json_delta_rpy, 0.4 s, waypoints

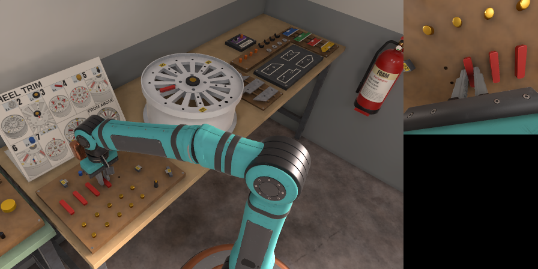R 569 182 15, 0 0 -100, -10 99 0, 14. Base. Camera -105 459 919, 48 -53 -70, -69 -72 8

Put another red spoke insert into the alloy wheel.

{"arm": {"position": {"x": -0.4, "y": -15.1, "z": 53.7}, "rotation": {"roll": 0.0, "pitch": -0.3, "yaw": -1.1}, "grip": 0.00}, "base": {"forward": 0.2, "left": 0.0, "turn_left": 0.0}}
